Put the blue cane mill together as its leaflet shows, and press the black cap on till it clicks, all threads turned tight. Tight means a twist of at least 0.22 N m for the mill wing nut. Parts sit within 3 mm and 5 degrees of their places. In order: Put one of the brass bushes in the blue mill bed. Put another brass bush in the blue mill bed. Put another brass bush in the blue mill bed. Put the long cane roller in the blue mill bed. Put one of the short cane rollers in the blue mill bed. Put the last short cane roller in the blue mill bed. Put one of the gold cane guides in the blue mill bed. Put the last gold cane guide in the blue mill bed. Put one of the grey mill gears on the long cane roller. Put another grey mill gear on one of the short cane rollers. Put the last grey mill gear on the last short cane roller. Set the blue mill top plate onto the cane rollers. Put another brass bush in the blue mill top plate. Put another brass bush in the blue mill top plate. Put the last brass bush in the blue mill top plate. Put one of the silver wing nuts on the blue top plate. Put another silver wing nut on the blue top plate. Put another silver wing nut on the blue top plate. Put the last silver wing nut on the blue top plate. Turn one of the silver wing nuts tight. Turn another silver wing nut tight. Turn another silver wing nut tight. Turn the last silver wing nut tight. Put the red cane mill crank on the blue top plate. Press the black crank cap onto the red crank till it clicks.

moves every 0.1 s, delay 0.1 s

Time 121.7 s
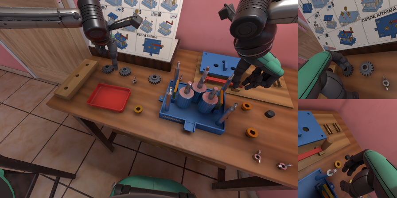C555 R571574314499600493599502514018t515530624i524564625m506563625r490540566l479539560e606501263 L466580355500600501528501404064t515493625i524414625m507414626r491459566l479461559e398516287 E506546

R514495495501480500500 L507518524501481501500e533502522
R514496495502480500500 L507522522501482501500
R514496494502480500500 L506526519500483500500
R514497494501480500500 L504528513500488500500
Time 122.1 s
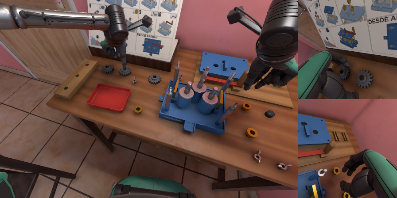C555 R576573313501600494592501538018t515530624i524564625m506563625r490540566l479539560e615503252 L468587363499600502549502413064t515493625i524414625m507414626r491459566l479461559e411518296 E506546

R514496495501480500500e522523466 L502525507501494500500
R514497495501479500500e521531465 L500515502501498500500
R514497495501479500500e519533463
R515498494501480501500e514532462
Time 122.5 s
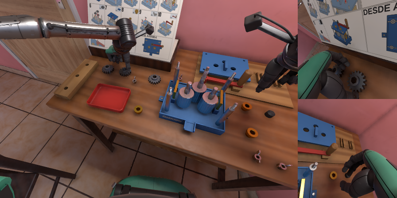C555 R582571311502600496575501566018t515530624i524564625m506563625r490540566l479539560e623512238 L470597367499600501559502419064t515493625i524414625m507414626r491459566l479461559e418524299 E506546

R515498494501480501500e511531461 L500500499
R514497495502480501500
R513497496501480500500
R513497496501480500500
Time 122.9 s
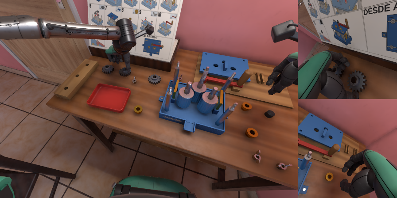C555 R588570309502600498553501585018t515530624i524564625m506563625r490540566l479539560e628525223 L470597367499600502559502419064t515493625i524414625m507414626r491459566l479461559e418524299 E506546

R513497496501479501500
R513496495501479501500
R512495496501480501500
R510494496501481501500
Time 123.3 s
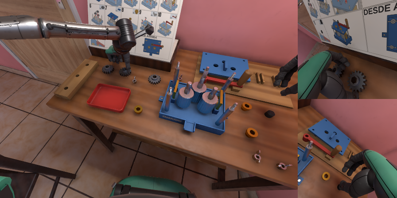C555 R593569307501600499527500596018t515530624i524564625m506563625r490540566l479539560e627534210 L470597367499600502559502419064t515493625i524414625m507414626r491459566l479461559e418524299 E506546

R509492497501483501500
R506494498500489501500
R503497499500496500500
R500500500
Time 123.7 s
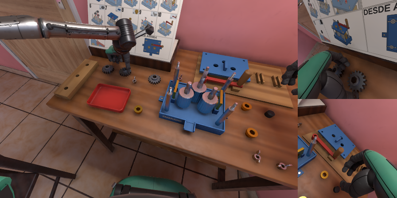C555 R596567306500600500507500600018t515530624i524564625m506563625r490540566l479539560e626538205 L470597367499600502559502419064t515493625i524414625m507414626r491459566l479461559e418524299 E506546

hold
L500501500
L501508500500501500500
L502515499
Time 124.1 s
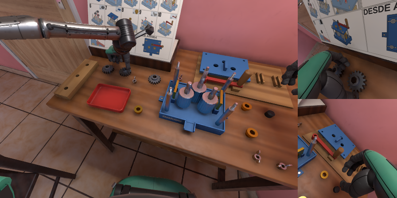C555 R596567306500600500507500600018t515530624i524564625m506563625r490540566l479539560e626538205 L470598367499600502559502419064t515493625i524414625m507414626r491459566l479461559e418524299 E506546

L501518499500501500500
L500515499t500498500i500503500m500503500
L500509500t500496500i500505500m500505500
L500505500i500505500m500505500
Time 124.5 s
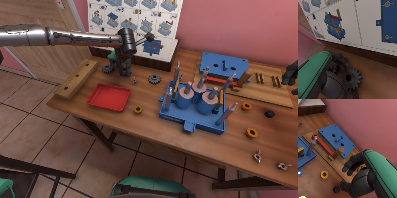C555 R596567306500600500507500600018t515530624i524564625m506563625r490540566l479539560e626538205 L470604367499600502558502419062t515492625i524416625m507415626r491459566l479461559e419527300 E506546

Lt500496500i500505500m500506500
L500501499t500497500i500505500m500506500
Lt500496500i500505500m500506500
Lt500496500i500505500m500506500
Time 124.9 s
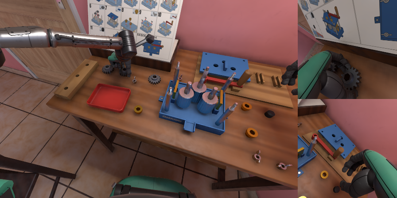C555 R596567306500600500507500600018t515530624i524564625m506563625r490540566l479539560e626538205 L470605367499600502558502419050t515487625i524422625m506422626r491459566l479461559e419527300 E506546

Lt500496500i500505500m500500499
Lt500498500i500501500m500502499
Lt501491499i499503499m500505498r500500499l500499499
Lt501484498i499507499m500509498r500500497l501500497
Lt501482497i499508499m500509498l501499497
Lt501482497i499510499m500511498r499500497
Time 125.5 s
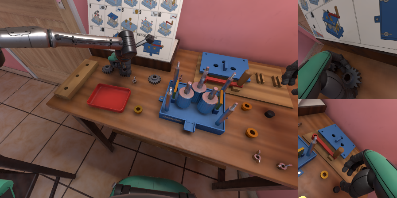C555 R596567306500600500507500600018t515530624i524564625m506563625r490540566l479539560e626538205 L470605367499600502558502419045t515485625i524425625m507425625r491459564l479461557e419528300 E506546

L500498500r499500497l500500498
L501490500i499510498l500500498e499492499
L503479499500501500500t501482497r500500497l500500498
L507467496500504500500
